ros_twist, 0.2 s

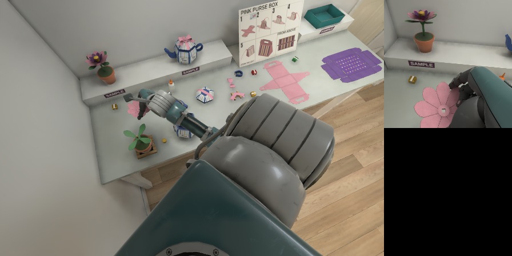R 518 -201 177, 35 40 -85, 75 -66 0, 56, tips 15 -2 125, 15 95 126, 6 44 71, -10 40 63, -21 39 57. Base. Head -50 65. Camera 91 -50 804, 27 -32 -91, -76 -65 0

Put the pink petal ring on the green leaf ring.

twist: {linear: {x: -0.130, y: 0.154, z: 0.070}, angular: {x: -0.02, y: -0.01, z: -0.29}}
gripper: {position: 0.053}
thumb: {thumb_x: 0.000, thumb_y: 0.000, thumb_z: 0.000}
index: {index_x: 0.000, index_y: 0.000, index_z: 0.000}
middle: {middle_x: 0.000, middle_y: 0.000, middle_z: 0.000}
ring: {ring_x: 0.000, ring_y: 0.000, ring_z: 0.000}
little: {little_x: 0.000, little_y: 0.000, little_z: 0.000}
cmd_vel: {linear: {x: 0.000, y: 0.000}, angular: {z: 0.00}}
head: {pan: 0.00, tilt: 0.00}
